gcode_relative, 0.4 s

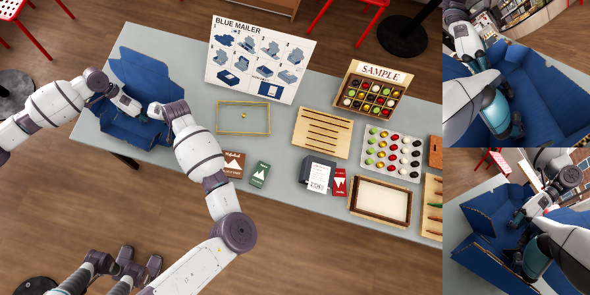R 765 -77 852, 30 -9 -95, 12 99 -6, 0, tips 25 47 132, 28 66 136, 9 55 79. L 737 66 799, 0 0 -100, 9 100 0, 22, tips 23 -29 131, 25 -88 132, 9 -54 89. Base. Camera 377 -411 1936, 29 6 -96, 29 -96 2

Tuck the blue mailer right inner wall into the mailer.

T1 G91 G1 X-7.0 Y-0.2 Z-8.7 A0.6 B-2.1 C0.3 S0.0
T2 G91 G1 X0.0 Y0.0 Z0.0 A0.0 B0.0 C0.0 S24.7
T2 M100 (middle) 0.0 0.0 -1.3
